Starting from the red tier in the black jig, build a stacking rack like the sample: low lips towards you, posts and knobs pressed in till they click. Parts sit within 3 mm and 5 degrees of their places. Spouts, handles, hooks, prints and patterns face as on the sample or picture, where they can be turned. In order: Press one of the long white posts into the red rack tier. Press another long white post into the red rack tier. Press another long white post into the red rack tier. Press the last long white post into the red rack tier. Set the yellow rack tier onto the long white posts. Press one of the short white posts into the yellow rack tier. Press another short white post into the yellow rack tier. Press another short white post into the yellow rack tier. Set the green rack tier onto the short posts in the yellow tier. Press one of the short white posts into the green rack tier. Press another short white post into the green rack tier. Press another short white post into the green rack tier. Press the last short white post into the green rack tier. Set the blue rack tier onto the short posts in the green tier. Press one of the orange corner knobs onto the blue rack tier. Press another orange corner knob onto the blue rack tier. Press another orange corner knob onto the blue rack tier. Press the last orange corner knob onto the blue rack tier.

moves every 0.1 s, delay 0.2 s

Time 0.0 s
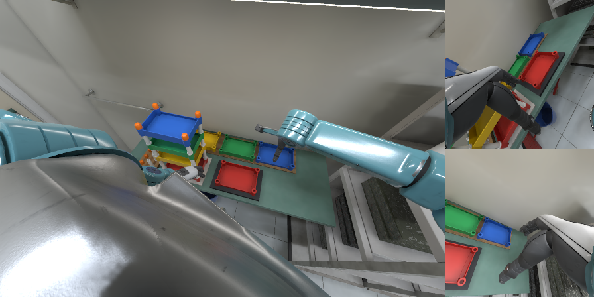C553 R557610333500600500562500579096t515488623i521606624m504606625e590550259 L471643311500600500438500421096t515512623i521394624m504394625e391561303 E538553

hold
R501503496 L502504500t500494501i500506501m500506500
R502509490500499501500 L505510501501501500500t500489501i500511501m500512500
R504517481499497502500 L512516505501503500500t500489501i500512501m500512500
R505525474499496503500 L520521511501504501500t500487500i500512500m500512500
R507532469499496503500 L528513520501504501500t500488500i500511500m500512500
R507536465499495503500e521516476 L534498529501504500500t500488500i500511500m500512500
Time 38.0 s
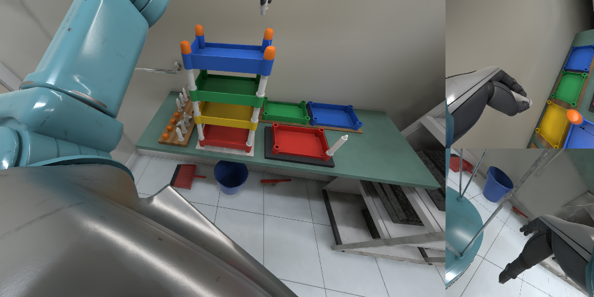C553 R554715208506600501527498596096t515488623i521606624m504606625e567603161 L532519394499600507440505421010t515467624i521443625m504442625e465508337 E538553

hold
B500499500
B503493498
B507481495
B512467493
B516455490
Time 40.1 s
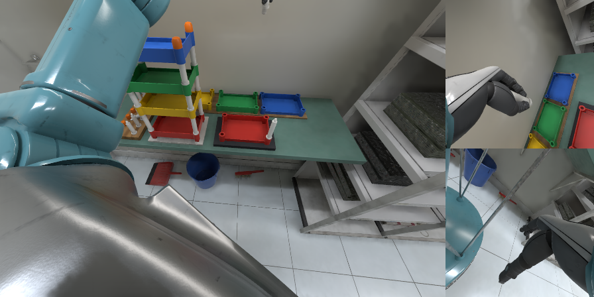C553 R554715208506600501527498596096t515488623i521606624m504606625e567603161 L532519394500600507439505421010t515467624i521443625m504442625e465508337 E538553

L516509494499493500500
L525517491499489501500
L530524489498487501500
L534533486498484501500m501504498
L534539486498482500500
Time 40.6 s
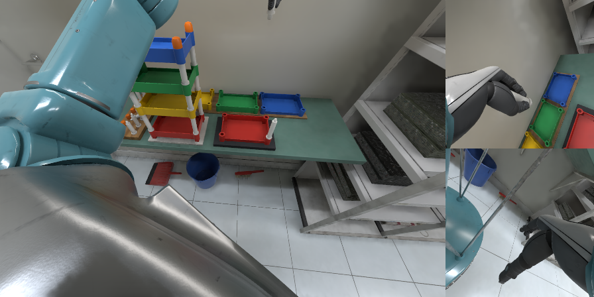C553 R554715208506600501527498596096t515488623i521606624m504606625e567603161 L540524391498600506449504414010t515467624i521443625m504442625e473509336 E538553

L531544487499481500500
L526547489500481499500
L521551490500482499500e522518496
L516553492500482499500
L510554495500483499500
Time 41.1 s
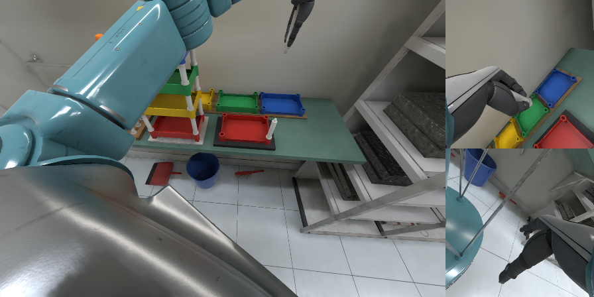C553 R554715208506600501527498596096t515488623i521606624m504606625e567603161 L556547384497600502480502402010t515467624i521443625m504442624e487518333 E538553

L506555496501484499500t502492498i500507498m500502499
L500555499502485499500
L495555500502487499500
L490555502501488499500e500526502
L488554504502489499500e499524502
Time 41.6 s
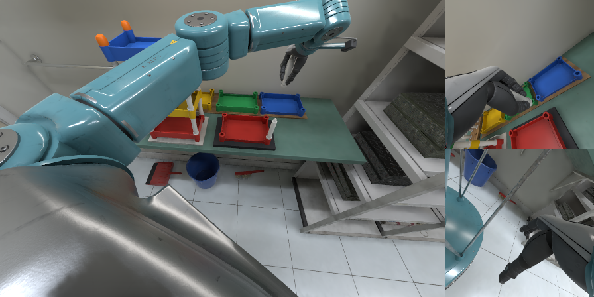C553 R554715208506600501527498596096t515488623i521606624m504606625e567603161 L559576382498600503510503401010t516468624i521443626m504442624e493533332 E538553

L488548505502491499500
L489541504501493500500
L492531503501496500500
L495522501501498500500
L497511501
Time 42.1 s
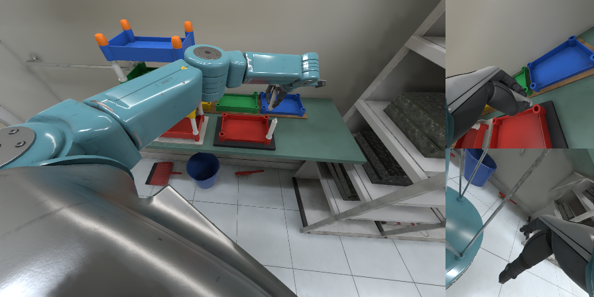C553 R554714208506600501527498596096t515488623i521606624m504606625e567602160 L553601384498600505527506404010t516468624i521443626m504442624e492544332 E538553

L499504500
hold
hold
hold
L501502500499500501500
L502505500498500502500
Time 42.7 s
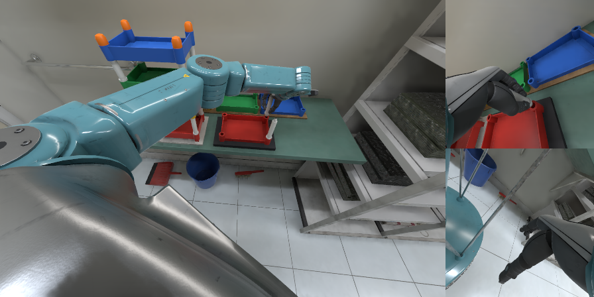C553 R554714208506600501527498596096t515488623i521606624m504606625e567603161 L552606384498600506528506404010t516468624i521443626m504442624e492546332 E538553

L502508500
L501508499
L499509500
L499511500
L500511500
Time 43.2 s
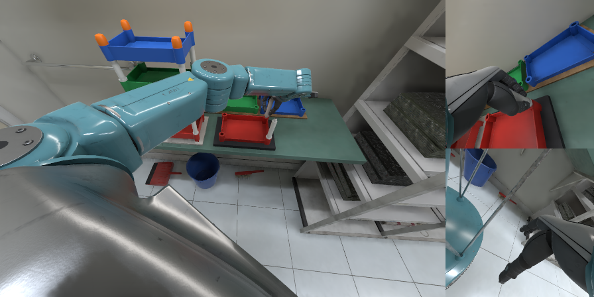C553 R553714208506600501527498596096t515488623i521606624m504606625e567603161 L553608384496600504528505404010t516468624i521443626m504442624e494548331 E538553

L500510499
L498513498t501490497i499508497
L498514498t501489497i499509497
L497515498t501488496i499509496m500503499
L497515498t501487496
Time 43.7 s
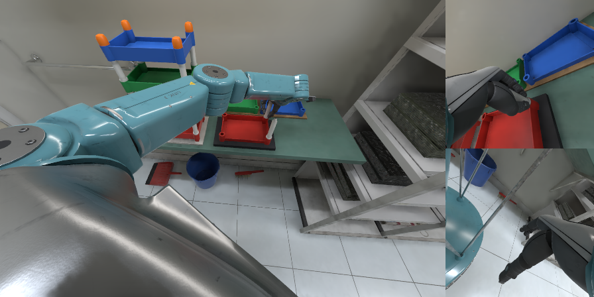C553 R554714208506600501527498596096t515488623i521606624m504606625e567603161 L553612384497600505528506404010t516467624i521444625m504442624e495550330 E538553

L497514498
hold
hold
L497516499
L497519499
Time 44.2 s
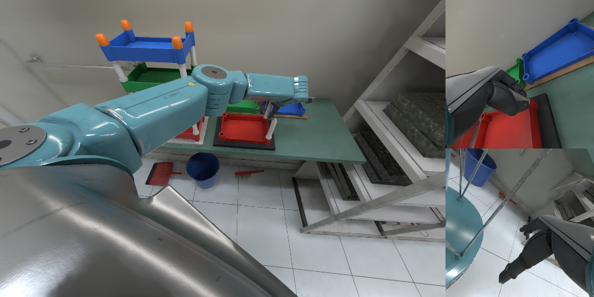C553 R554714209506600501527498596096t515488623i521606624m504606625e567603161 L553612384497600506528506404009t516467624i521444625m504442624e494550331 E538553

L497520498
hold
hold
hold
L499511499t500493498i500504499m500501500
L500503501t500501500i500501500m500501500
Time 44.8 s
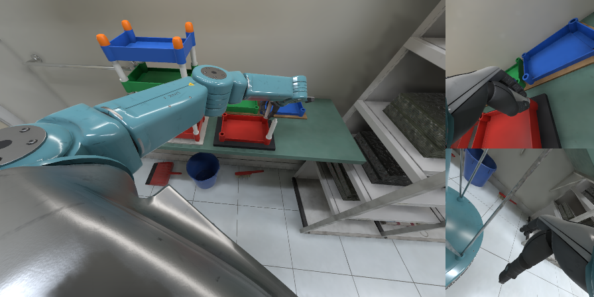C553 R554715209506600501527498596096t515488623i521606624m504606625e568603161 L553613385498600505528505404009t516467624i521445625m504442624e494551331 E538553

L500501501i500499500m500499500
L500499500t500501500i500498500m500498500
L500491500t500501500i500497500m500497500
L500481500t500502500i500497500m500497500
L500469500t500509500i500488500m500491500
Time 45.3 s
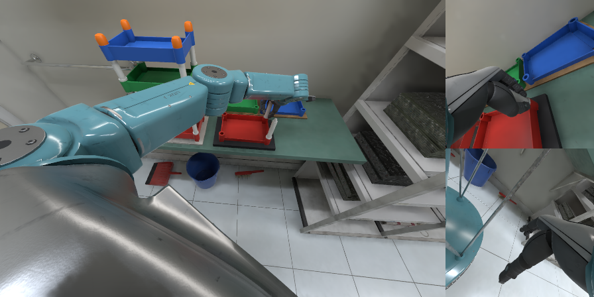C553 R554714208506600501527498596096t515488623i521606624m504606625e567602160 L553612384497600504528505404013t516470624i521443625m504441624e494549330 E538553

L499461500i500488500m500490501
L500456500t500506500
L500455501i500495500m500496501e499474502
L501459503501502502500
L501462507503504503500
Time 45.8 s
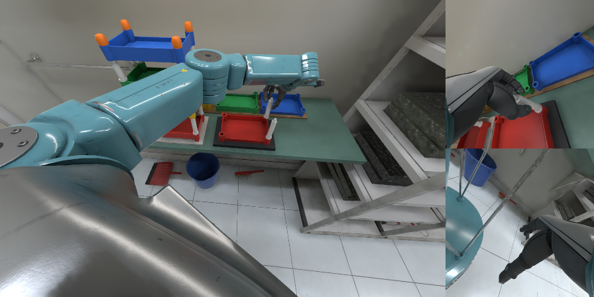C553 R554714208506600501527498596096t515488623i521606624m504606625e567602161 L553593384496600504528505404033t516478624i521430625m504430625e492539333 E538553

L500460511505507504500
L498454515506508504500
L494452516506508504500
L491452516504507503500
L488452514503507502500e487474502
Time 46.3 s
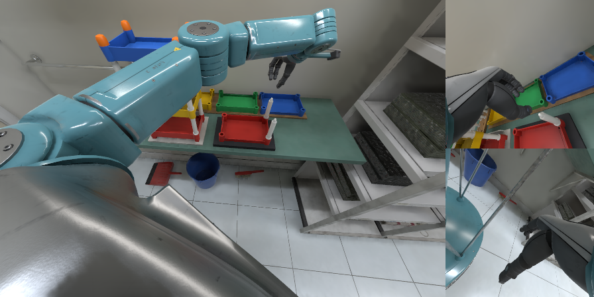C553 R554715208506600501527498596096t515488623i521606624m504606625e567603161 L552573389492599511518513403034t516478624i521429625m504429625e492531332 E538553

L484453513502506501500
L479455513501505501500
L475457513500504500500
L471459513499504499500
L466462513498505499500
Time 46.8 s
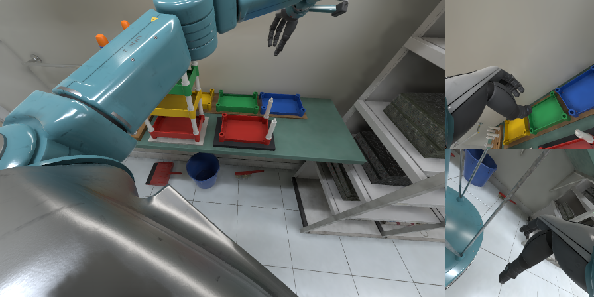C553 R554715208506600501527498596096t515488623i521606624m504606625e567603161 L545547397490598517506518402034t516478624i521429625m504429625e485518334 E538553

L462467512497505499500
L458472512496505498500
L455476512495505498500e466490504
L454480512495506498500e466492503
L457484511496505498500e470495502
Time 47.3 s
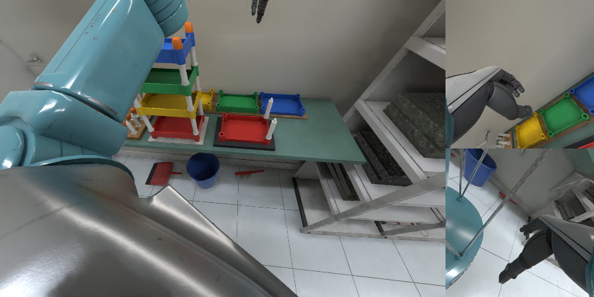C553 R554715208506600501527498596096t515488623i521606624m504606625e567603161 L524527404494599513497513401034t516478624i521429625m504429625e467509337 E538553

L462488509496504499500
L471493507497503499500
L480496505497503499500
L490498502
L497499500
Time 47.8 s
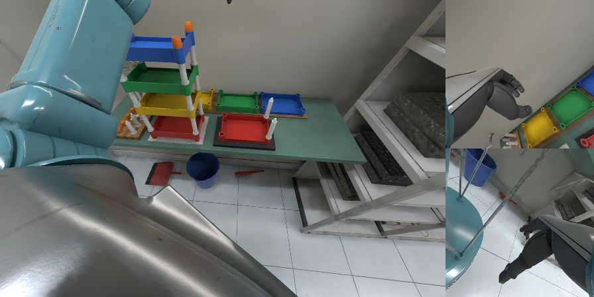C553 R554714208506600501527498596096t515488623i521606624m504606625e567602160 L504520408498600506489506401034t516478624i521429625m504429625e455508338 E538553

L500500500
hold
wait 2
B499502499
B495507497
B490515494
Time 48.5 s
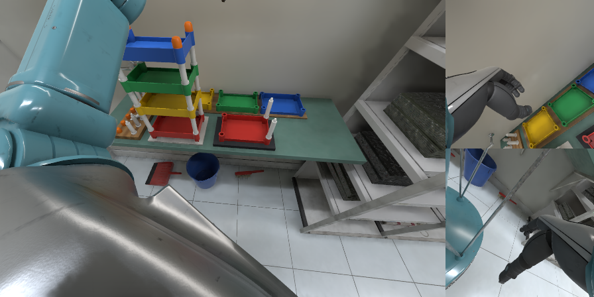C553 R554714208506600501527498596096t515488623i521606624m504606625e567602160 L503519409498600505488505401034t516478624i521429625m504429625e455508338 E538553

B484523490
B479529487
B475535484
B472541482
B469547480
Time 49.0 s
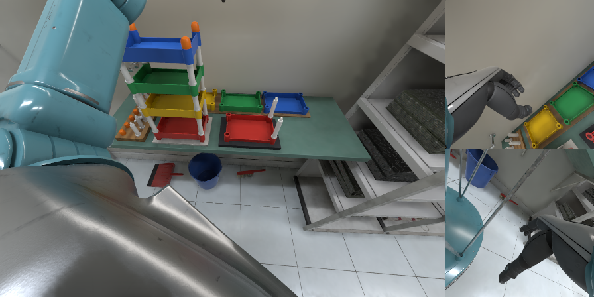C553 R553714208506600501527498596096t515488623i521606624m504606625e567602160 L503519409498600505488505401034t516478624i521429625m504429625e455508338 E538553

B466551478
B464553476
B463555476
B462556476
B462556475
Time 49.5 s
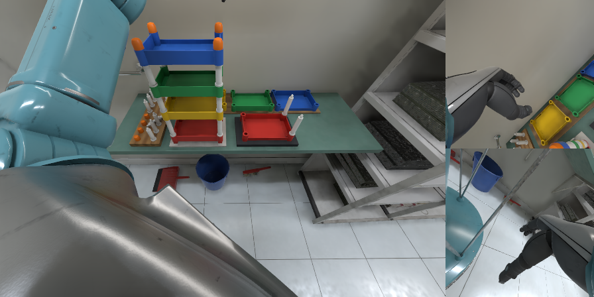C553 R554714208506600501527498596096t515488623i521606624m504606625e567603160 L503519409498600505488505401034t516478624i521429625m504429625e455508338 E538553

B463554476
B465552477
B467549478
B469545480
B473539483
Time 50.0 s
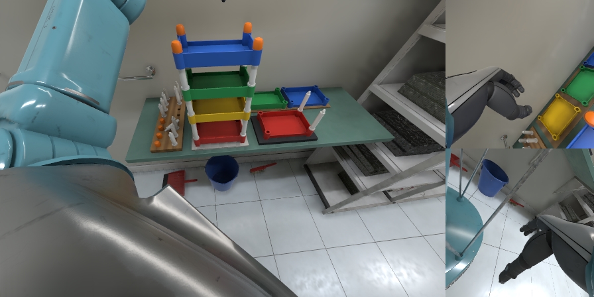C553 R554714208506600501527498596096t515488623i521606624m504606625e564603160 L503519409498600505488505401034t516478624i521429625m504429625e453508338 E538553

B477533485
B481527488
B486520491
B492512494
B497505498
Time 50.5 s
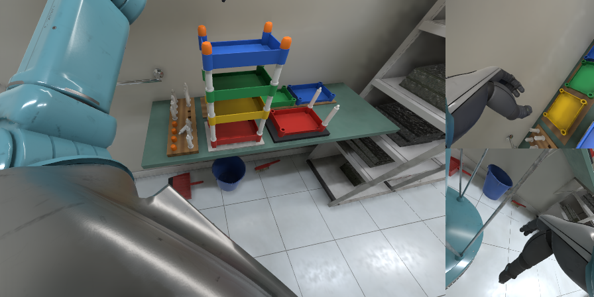C553 R554714208506600501527498596096t515488623i521606624m504606625e566603160 L503519409498600505488505401034t516478624i521429625m504429625e454508338 E538553

hold
hold
hold
hold
hold
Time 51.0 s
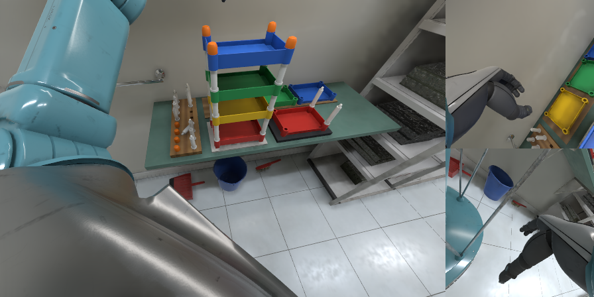C553 R554714208506600501527498596096t515488623i521606624m504606625e567603160 L503519409498600505488505401034t516478624i521429625m504429625e455508338 E538553

L492503500500501501500
L482507500501502502500
L470512500501503503500
L463517500501504503500
L458523502501506504500
L456528504502508505500
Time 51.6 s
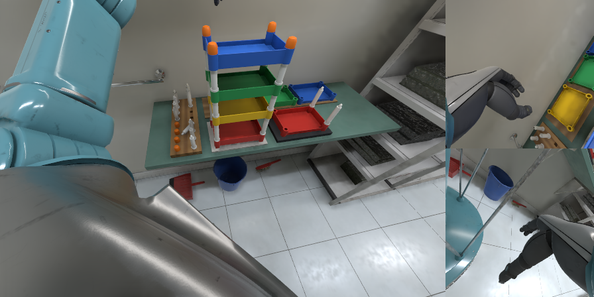C553 R554714208506600501527498596096t515488623i521606624m504606625e567603160 L493523409495600507485506401034t516478624i521429625m504429625e442512339 E538553

L458534507502510505500
L464539510501512504500
L473545514501514503500
L482549517501516502500e480520494
L491552518500518500500e487516496
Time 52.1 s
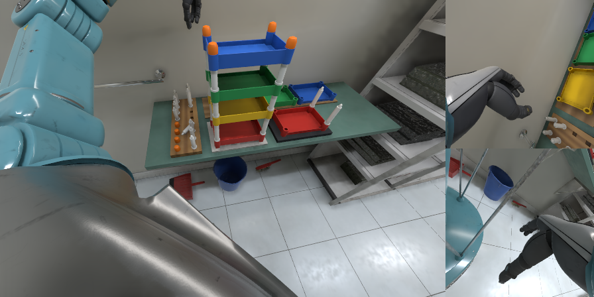C553 R554714208506600501527498596096t515488623i521606624m504606625e567603161 L474538412489599511469507405034t516478624i521429625m504429625e425523337 E538553

L496552517500518499500
L497553515499518498500
L496553511498519498500
L491551503496518497500
L485548495494517496500
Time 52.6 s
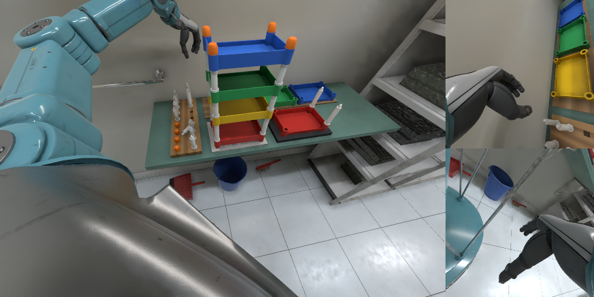C553 R554715208506600501527498596096t515488623i521606624m504606625e567603161 L468569421494599514438507422034t516478624i521429625m504429625e420534336 E538553

L480542488494514496500
L480534485495510496500
L484525488496506497500
L490518492497503499500
L496510496498502500500
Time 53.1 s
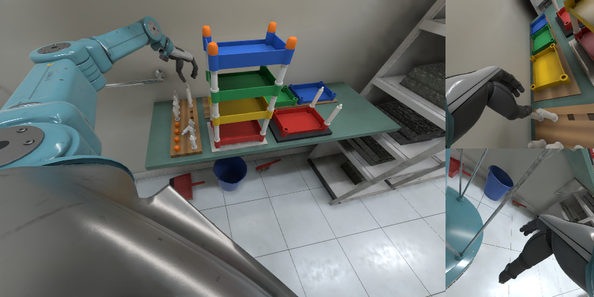C553 R554715208506600501527498596096t515488623i521606624m504606625e567603161 L460591417503600505421506439034t516478624i521429625m504429625e416542334 E538553

hold
hold
hold
L501520501t500495500i500504500m500505500
L502540501
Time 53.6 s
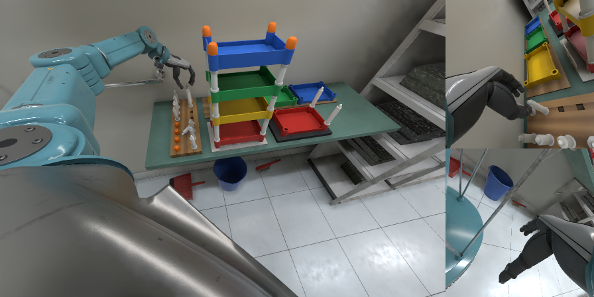C553 R554715208506600501527498596096t515488623i521606624m504606625e567603161 L458594415504600503420505441034t516478624i521429625m504429625e416542334 E538553

L501549501m500505500e510515503
L500546500t499496500i500503500m500505500
L500535500i500503500m500505500
L500525499t500497500i500503500m500505500
L500514500t500496500i500503500m500505500
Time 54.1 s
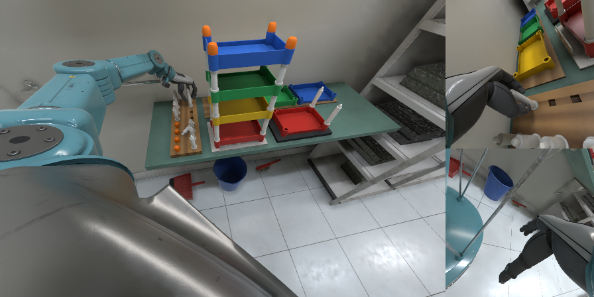C553 R554714208506600501527498596096t515488623i521606624m504606625e567603161 L459616415504600503420505441022t515472624i521434625m504437625e421550335 E538553

L500507500i500503500m500505500
Lt500496500i500503500
Lt500501500i500504500
Lm500501499
L500499500i500504500
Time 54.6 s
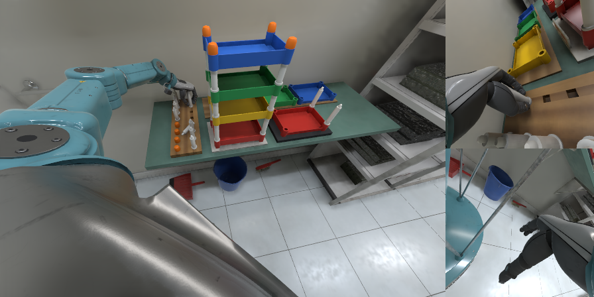C553 R554714208506600501527498596096t515488623i521606624m504606625e567603161 L459620415504600503420505441014t515469624i521438625m504442626e422552336 E538553

L500491500i500504500
L501482501500499499500t500495499i500501499m500502499
L507474504500498499500t501489497i499503498m500503499
L514468508500496498500t501488497i499503498
L521461511499494497500t501491498i499504499m501503499
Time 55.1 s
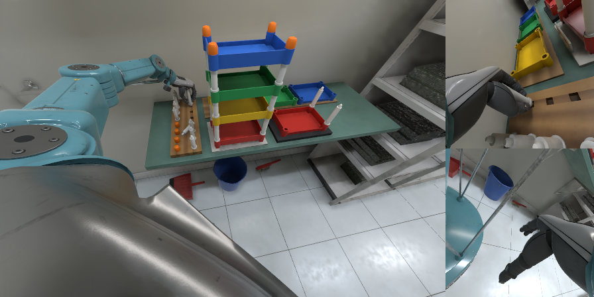C553 R554714208506600501527498596096t515488623i521606624m504606625e567603161 L460613416505600503421505440012t515469624i521441625m504443625e421549335 E538553

L527457513499493497500i500505499m501504499
L530455513499492497500e515482508
L531455512500492497500e516481509
L532456510500492496500e516482507
L533457509500491496500
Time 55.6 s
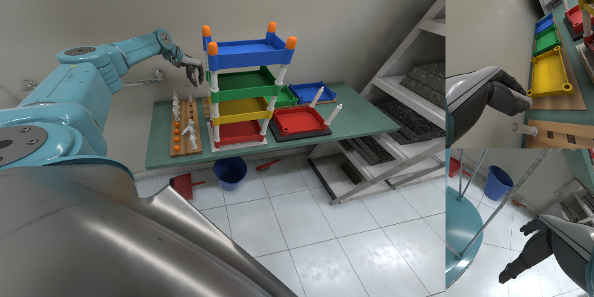C553 R553714208506600501527498596096t515488623i521606624m504606625e567603161 L472593422509600502428508431011t516468624i521441625m504443625e425543338 E538553

L534457508500491496500
L536457506500491497500
L537458504501491497500
L537459501501492497500
L538460498500492497500
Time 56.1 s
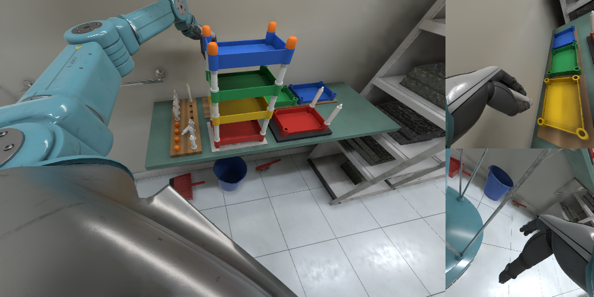C553 R554714208506600501527498596096t515488623i521606624m504606625e567603161 L491570426515599504441512420011t516468624i521441625m504443625e436534342 E538553

L540461496500491497500
L541463493501491497500e524478499
L541465489501492497500e523479498
L542467485501492497500e522480495
L543470482501492498500
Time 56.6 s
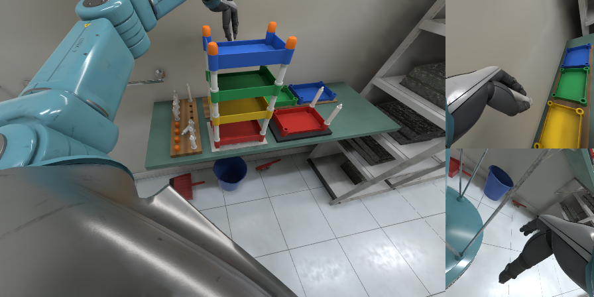C553 R554714208506600501527498596096t515488623i521606624m504606625e567603161 L512549424520598508455516412011t516468624i521441625m504443625e449523342 E538553

L543472478501493498500
L543475475500493498500t499492498m500504498
L543478472500493499500
L543481470500493499500
L543484467501493499500e529483488
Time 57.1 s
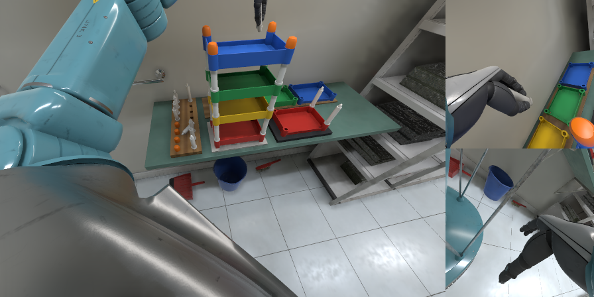C553 R554714208506600501527498596096t515488623i521606624m504606625e567603160 L537533411522597512470518406011t515468624i521441625m504444625e465512338 E538553

L542489465500493500500e531484485
L541493463500493500500i499504499
L541497462500493500500
L539503461500493501500
L537509460499493502500
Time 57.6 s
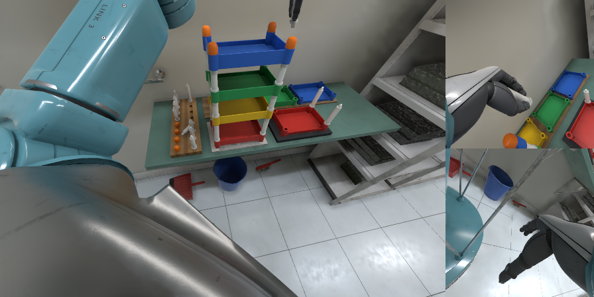C553 R554714208506600501527498596096t515488623i521606624m504606625e567603161 L557528395521597515481519404011t515468624i521441625m504444625e478506333 E538553

L534518460499492502500i500504498
L531526462499492502500e531504481
L524536467498492503500
L517543473497492503500m500504498
L510549479497492504500
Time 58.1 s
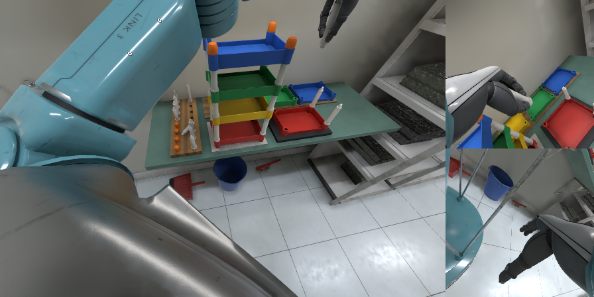C553 R553714208506600501527498596096t515488623i521606624m504606625e567603161 L576539372514598516496516401011t515468624i521441624m504444625e498508321 E538553

L504553484497493504500
L499554489497493504500
L496555493497493503500e508521501
L494555496497494503500
L492555498497495503500
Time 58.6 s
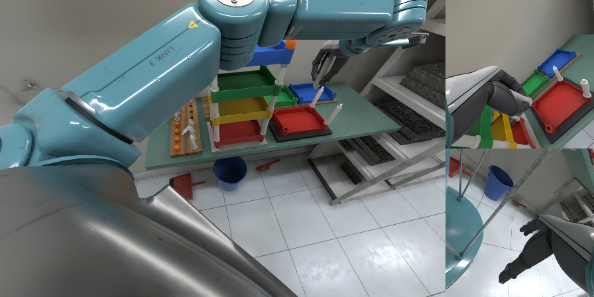C553 R554714208506600501527498596096t515488623i521606624m504606625e567602160 L578567364506599512509511401011t515468624i521441624m504444625e505519320 E538553

L491554499497495503500
L489553501497495503500
L490548502497495503500
L491542503498496502500
L493532502499498501500e499524501
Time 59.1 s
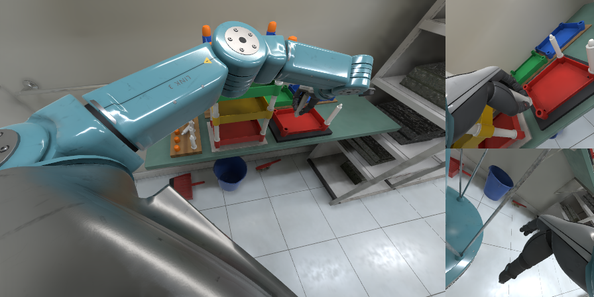C553 R554714208506600501527498596096t515488623i521606624m504606625e567602160 L573595364499600507518507402011t515468624i521441624m504444625e507534321 E538553

L495522501499499501500e498520501
L497511501
hold
hold
hold
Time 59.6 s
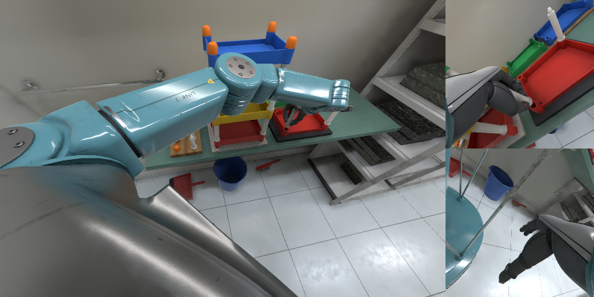C553 R554714208506600501527498596096t515488623i521606624m504606625e567602160 L570605364497600505520506402011t515468624i521441624m504444625e506542322 E538553

L500501500
L500504500499500500500
L500508499498500499500
L500510499498500499500
L500509500
L500509500
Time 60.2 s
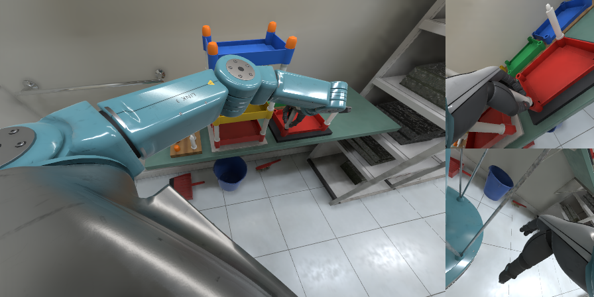C553 R554714208506600501527498596096t515488623i521606624m504606625e567602160 L570608364498600503520503402011t515468624i521441624m504444625e506544321 E538553

L500511499
L500512499
L500512499
L499515499t500491497m501505498
L498516498t501489497i500504499
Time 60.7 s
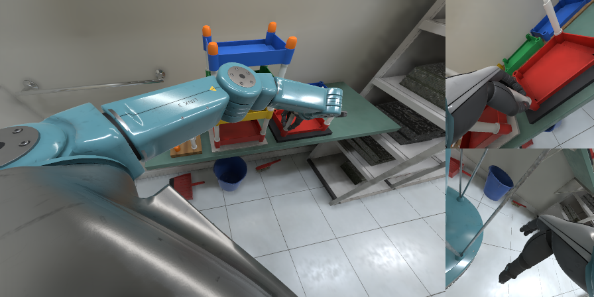C553 R554714208506600501527498596096t515488623i521606624m504606625e567603161 L571612364499600503520504402010t515468624i521442624m504444624e507547321 E538553

L498516498t502487496i499506498m500503499
L498517497m500503499
hold
L498517498i500506498
hold
hold
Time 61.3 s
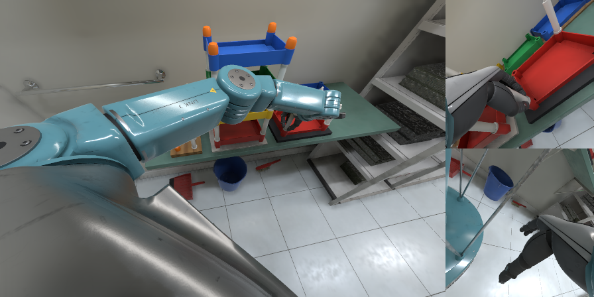C553 R554714209506600501527498596096t515488623i521606624m504606625e568603161 L571613365499600504520504402010t515467624i521442624m504444624e507547321 E538553

L499510499t501491497i499505498m500503499
L499503501t500497500i500502500m500501500e499505501
L499501501t500501500i500499500m500499500e498506502
L499499500t500501500i500499500e498504502
L500491500t500501500i500498500m500498500e498499502
L500481500t500502500i500498500m500497500
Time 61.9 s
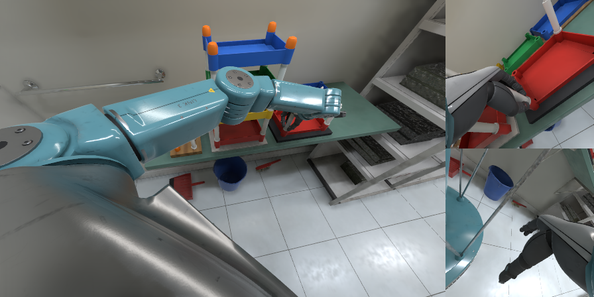C553 R554714208506600501527498596096t515488623i521606624m504606625e567603160 L570612364498600503520503402012t515469624i521441625m504443625e506548321 E538553

L500469500t500506500i500494500m500492500
L500461500t500509500i500490500m500487500
L500456500t500506500i500491501
L500454500m500493501
L502456500500502501500
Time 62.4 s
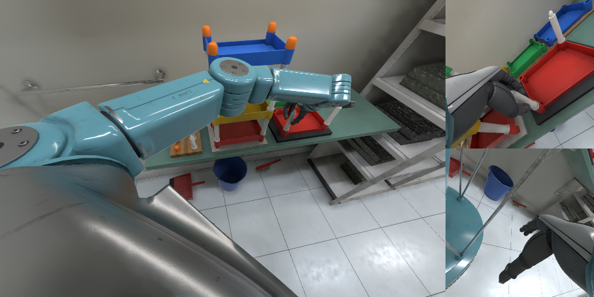C553 R554714208506600501527498596096t515488623i521606624m504606625e567603161 L570600364498600503520503402024t515474624i521435625m504436625e505543323 E538553

L506458499501505501500
L508454499503508502500e503475496
L508448501504510502500e501470495
L504444503504511502500
L499443504504512502500
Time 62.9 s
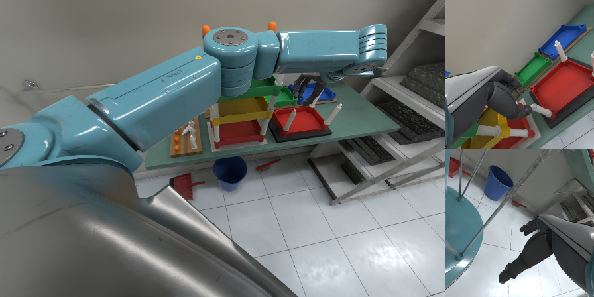C553 R553714208506600501527498596096t515488623i521606624m504606625e567602160 L572573364497600506511506401034t515478624i521429626m504428625e504527323 E538553

L492445508503512502500
L486447511503512501500
L478451514503512501500
L471455516503511501500e465475514
L464460518502510501500
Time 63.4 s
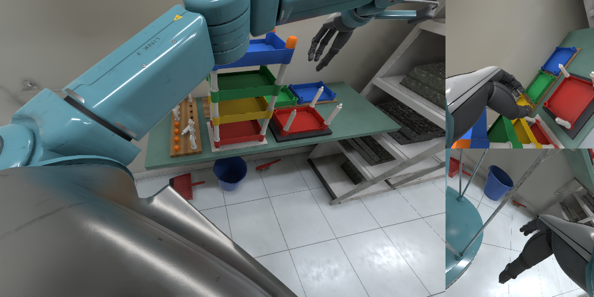C553 R553714208506600501527498596096t515488623i521606624m504606625e567602160 L570546367496599513491512401034t515478624i521429626m504428625e498515324 E538553

L460465520501509501500
L457471522501509501500
L454476523501509501500
L452482523500508501500
L450486524500507501500
